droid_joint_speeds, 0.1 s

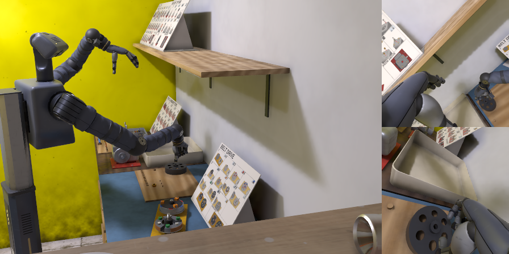R joints 51 8 -40 51 50 -58 -26, 686 -57 872, 0 0 -100, 70 71 0, 24, tips 16 20 106, 16 74 107, 6 44 74, -10 40 66, -21 39 59. L joints 110 36 -60 113 80 -92 48, 470 72 1373, 25 -6 -97, -85 46 -24, 96, tips 15 12 123, 21 -106 124, 4 -106 125, -13 -107 122, -28 -104 102. Torso joints 769. Camera -461 -1789 1609, 56 79 -26, 81 -58 -1

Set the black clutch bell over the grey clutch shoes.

[-0.01, -0.03, 0.00, -0.07, 0.00, 0.05, -0.04, 0.75, 0.000, 0.000, 0.000, 0.000, 0.000, 0.000, 0.000, 0.000, 0.000, 0.000, 0.000, 0.000, 0.000, 0.000, 0.000, -0.01, 0.01, 0.00, 0.00, 0.00, 0.00, -0.01, 0.00, 0.000, 0.000, 0.000, 0.000, 0.000, 0.000, 0.000, 0.000, 0.000, 0.000, 0.000, 0.000, 0.000, 0.000, 0.000, 0.000]
